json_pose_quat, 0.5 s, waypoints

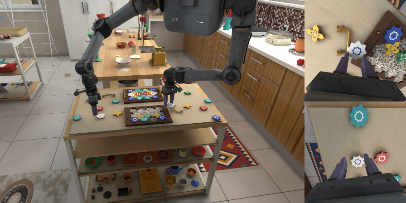R 385 -447 68, 0 0 -100, -66 -75 0, 52. L 58 -90 68, 0 0 -100, 86 -51 0, 39. Base. Camera 1159 368 785, -76 -40 -51, -48 88 2
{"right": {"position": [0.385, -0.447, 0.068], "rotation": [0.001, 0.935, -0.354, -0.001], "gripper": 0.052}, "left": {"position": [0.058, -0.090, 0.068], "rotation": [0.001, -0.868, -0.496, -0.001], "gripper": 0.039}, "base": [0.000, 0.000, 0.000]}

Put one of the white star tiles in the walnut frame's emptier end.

{"right": {"position": [0.436, -0.521, 0.054], "rotation": [0.000, 0.856, -0.516, 0.000]}, "left": {"position": [0.122, -0.119, 0.058], "rotation": [-0.001, -0.946, -0.325, 0.002], "gripper": 0.034}}
